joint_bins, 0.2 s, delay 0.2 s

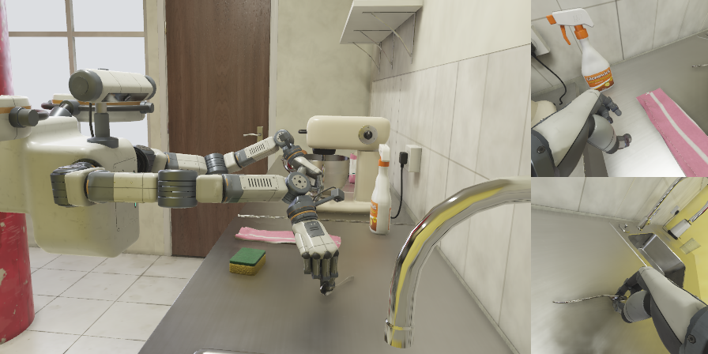R joints 95 16 -101 48 -121 87 -81, 635 -212 935, 9 -3 -100, 45 -89 7, 0, tips 14 41 122, 18 54 124, 7 44 64, -10 42 57, -22 42 52. L joints 72 46 -38 62 81 -79 8, 581 268 1007, -6 -44 -90, -99 11 2, 24, tips 15 -19 124, 15 -74 125, 6 -43 74, -10 -40 66, -21 -39 60. Torso joints 518. Camera 610 -1075 1333, -12 97 -19, 99 13 2

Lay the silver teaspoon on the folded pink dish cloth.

132 127 129 127 130 131 125 0 128 128 128 128 128 128 128 128 128 128 128 128 128 128 128 128 128 128 128 128 128 128 65 128 128 128 128 128 128 128 128 128 128 128 128 128 128 128 128
